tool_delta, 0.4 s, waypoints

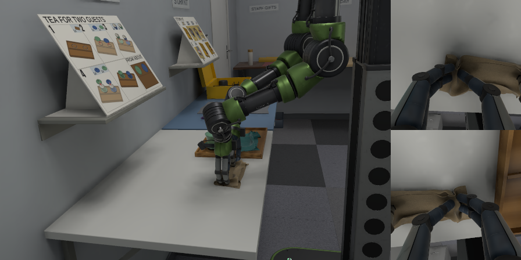R 108 491 1171, 0 100 1, 31 -2 95, 5, tips 0 -11 146, 12 10 147, -12 12 147. L 64 492 1037, -1 100 -2, 31 2 95, 6, tips 0 11 146, 12 -11 147, -12 -13 146. Base. Camera 511, -2 29 96, 100 7 0

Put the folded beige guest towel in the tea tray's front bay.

R499498502500500500495t500519492i500485494m500485494 L499503502500500500494t500498500i500502500m500506500
